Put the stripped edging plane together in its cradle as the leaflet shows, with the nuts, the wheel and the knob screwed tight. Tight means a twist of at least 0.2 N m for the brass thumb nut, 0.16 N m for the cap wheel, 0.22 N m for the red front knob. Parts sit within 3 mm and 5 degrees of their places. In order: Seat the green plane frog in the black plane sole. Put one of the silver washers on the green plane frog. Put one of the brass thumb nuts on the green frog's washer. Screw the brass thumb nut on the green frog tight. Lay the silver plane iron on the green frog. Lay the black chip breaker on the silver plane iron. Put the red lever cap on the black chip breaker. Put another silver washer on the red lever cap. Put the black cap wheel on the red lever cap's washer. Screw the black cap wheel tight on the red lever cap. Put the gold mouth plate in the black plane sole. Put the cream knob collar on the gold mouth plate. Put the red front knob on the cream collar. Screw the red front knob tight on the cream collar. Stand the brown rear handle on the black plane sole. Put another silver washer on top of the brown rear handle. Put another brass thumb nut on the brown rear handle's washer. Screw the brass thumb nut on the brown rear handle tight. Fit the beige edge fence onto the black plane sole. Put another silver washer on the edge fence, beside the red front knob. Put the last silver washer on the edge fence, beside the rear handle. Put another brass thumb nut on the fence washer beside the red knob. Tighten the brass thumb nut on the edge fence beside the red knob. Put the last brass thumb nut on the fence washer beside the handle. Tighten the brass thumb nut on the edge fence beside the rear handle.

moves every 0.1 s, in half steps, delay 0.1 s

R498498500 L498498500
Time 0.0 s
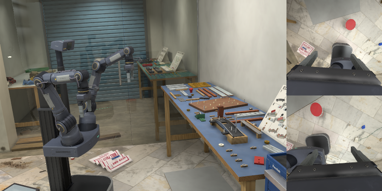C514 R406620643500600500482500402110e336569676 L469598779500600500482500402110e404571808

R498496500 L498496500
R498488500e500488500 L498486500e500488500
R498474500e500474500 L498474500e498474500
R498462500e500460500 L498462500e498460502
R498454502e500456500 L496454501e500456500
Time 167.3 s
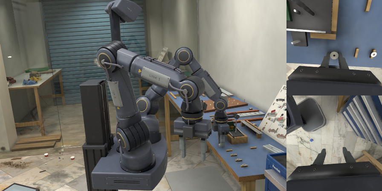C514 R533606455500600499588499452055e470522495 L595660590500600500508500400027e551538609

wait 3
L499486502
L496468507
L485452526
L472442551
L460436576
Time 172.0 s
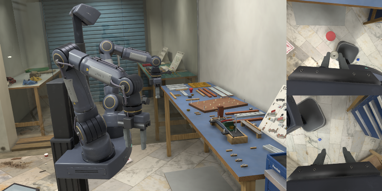C514 R484605482501600499588499452055e422522522 L515610678501600500508500400026e441526672

B487513529
B478521546
B471527559
B468529563
B471527559
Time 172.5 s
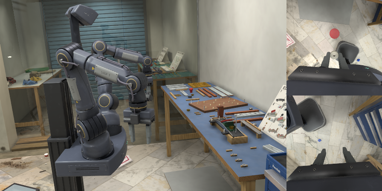C514 R491605505501600499594499466055e423522534 L490610703501600500524500403026e418526685

B476522549
B484515533
B494507513
B499506503
B500511500
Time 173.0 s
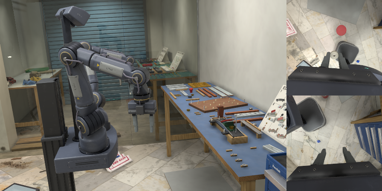C514 R494606520501600499597499476055e423522542 L473610716501600500534500406026e403526692

B499520500
B499529499
B498537500
B498543500
B497550500
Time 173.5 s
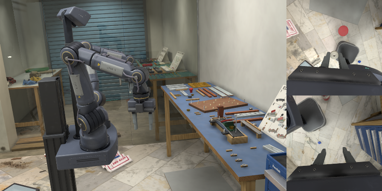C514 R492606533501600499597499476055e421522557 L471610729500600501534500406026e400526707

B497556500
B497563501
B497566501
B496570500
B496571500
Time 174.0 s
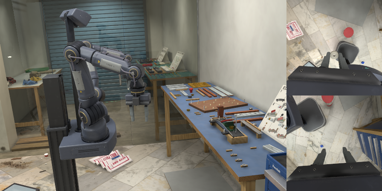C514 R488606563501600499597499476055e416522589 L466610760501600500534500406026e395526738

B496576500
B496577501
B496578501
B496576501
B496573500
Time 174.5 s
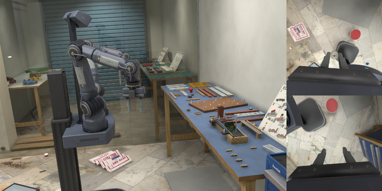C514 R481606602501600499597499476055e409522627 L460610798501600500534500406026e389526777

B496570500
B496568500
B497563500
B497560500
B497553501
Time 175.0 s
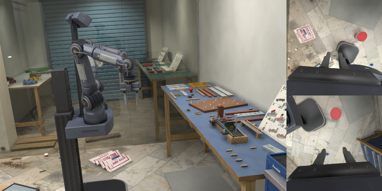C514 R475606639501600499597499476055e404522660 L453610835501600500534500406026e383526810

B497547501
B498539500
B498531500
B499523500
B499516500
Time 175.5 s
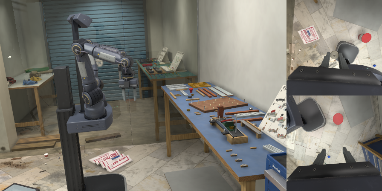C514 R472606656501600499597499477055e401522679 L450610853501600500534500406026e380526828

B500508500
B504506508
B511511524
B519520542
B525528556
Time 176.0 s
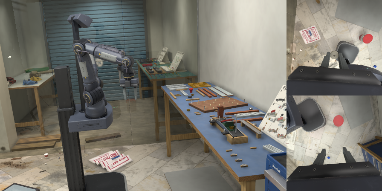C514 R478606665501600500598499481055e408522687 L447609861501600501538501408026e378526834

B528532563
B528532562
B523526552
B517518538
B508508517
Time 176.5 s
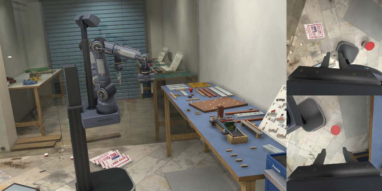C514 R504606703501600499600499501055e430522707 L435610889500600500556500417026e372526847

B508502505
B515499500
B527499500
B538499499
B549499500
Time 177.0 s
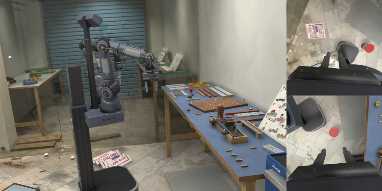C514 R514606709501600500600499502055e440522712 L442609893501600501557500418026e381526851

B557498500
B564498500
B568498500
B570499500
B572499500
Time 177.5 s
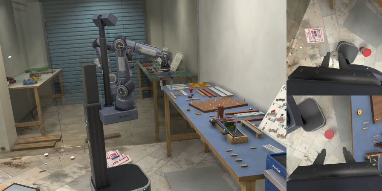C514 R544606720501600499600499502055e470522723 L472610904500600501557500418026e411526862

B570498500
B566498501
B562498501
B553499500
B546499500
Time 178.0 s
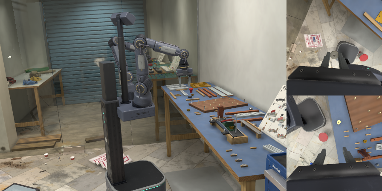C514 R573606730501600499600499503055e501522734 L501610915500600501558500418026e442526873

B533500500
B523500500
B511500500
hold
hold
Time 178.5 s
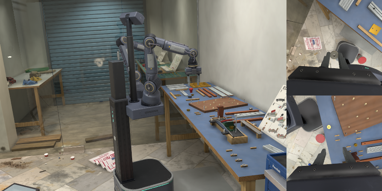C514 R585606735501600499600499503055e510522738 L513610919500600501558500418026e451526876

hold
hold
hold
hold
hold
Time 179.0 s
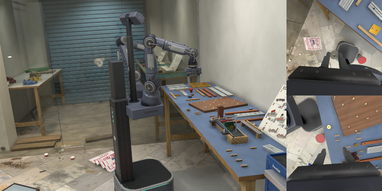C514 R585606735501600499600499503055e510522738 L513610919500600501558500418026e451526876

R500504514500500500496
R503512534
R507522565
R510530592500498500506
R510536610
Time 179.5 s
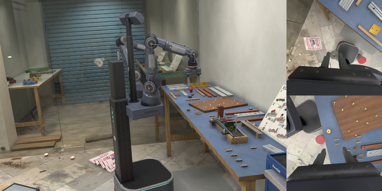C514 R586610747501600499600499503051e514523735 L512610919500600501558500418026e451526876

R512542621
R510542622503498501500
R512542624
R512540621502498499500
R513540623502498499500
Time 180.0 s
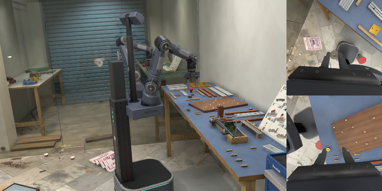C514 R590622781500600499600500505051e537529730 L513610919500600501558500418026e451526876

R512540624
R510542622502498499500
R510542622
R511540619500498500500e592550576
R512540621
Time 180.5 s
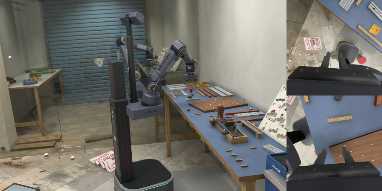C514 R593631810500600499600500507051e565540744 L513610919500600501558500418026e451526876

R512540621502498499500
R512540621502498499500
R512540621
R512538614502498499500
R511536601
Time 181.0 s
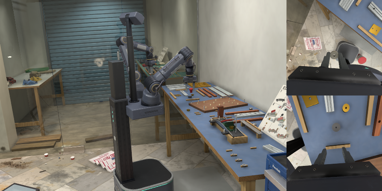C514 R596642841500600499600500508051e578554771 L513610920500600501558500418026e451526876

R510536577
R507536551
R505532526
R503524508
R501512497e508512497
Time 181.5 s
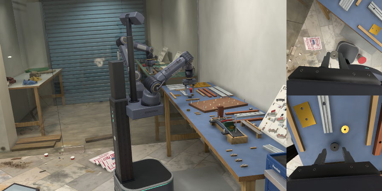C514 R597651853500600500600500509051e581562783 L513610920500600500558500418026e451526876

hold
hold
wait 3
R501498494
hold
hold
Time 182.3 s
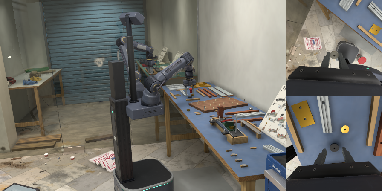C514 R598651853500600500600500509051e581563782 L513610919500600501558500418026e451526876

R501500497
hold
R499500498
R497508499501498502500
R497518499
R499528498
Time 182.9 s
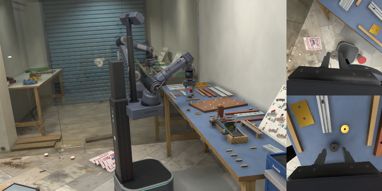C514 R598653853500600500600500509051e582564782 L513610919500600501558500418026e451526876

R499530498
R499526498
R499516498
R499508498
hold
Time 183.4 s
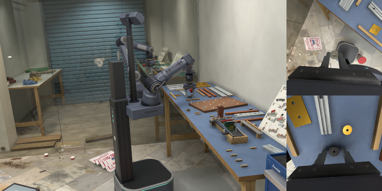C514 R598659853500600500600500509051e583567784 L513610920500600501558500418026e451526876

hold
R499498498500500500460
R499498498500500500460
R499498498500500500460
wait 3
R499498498500500500460
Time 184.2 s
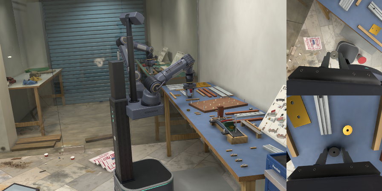C514 R598659853500600500600500509035e583567784 L513610919500600501558500418026e451526876

R499498498500500500490
R499498498500500500490
R499500498502500499490
hold
R499498496500500500500
hold
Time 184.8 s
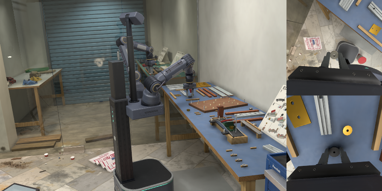C514 R598659853500600500600500509034e583567784 L513610919500600501558500418026e451526876

hold
hold
R499482498
R499464491
R501452466499500498500
R503452436497500499500
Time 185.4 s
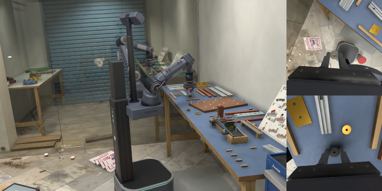C514 R598655852500600500600500510034e582563781 L513610920500600500558500418026e451526876

R507448405496500501500
R509448382493500500500e486452409
R511448371490500499500
R510450369490500499500
R510452372491500501500
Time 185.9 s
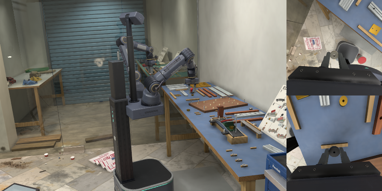C514 R600642826501600495600500509034e576550759 L513610919500600500558500418026e451526876

R509454368491500501500
R511462366491500501500
R510470365492500498500
R510482365492500498500
R509488360490500499500e445478438
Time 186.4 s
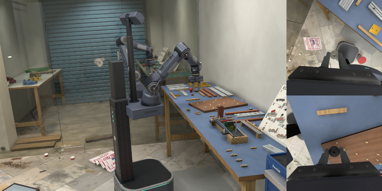C514 R603633792502599488600500510034e562539739 L513610919500600500558500418026e451526876

R510494365490500499500
R511496364490500499500
R512496361492500498500
R510496362490500499500
R510494365490500499500
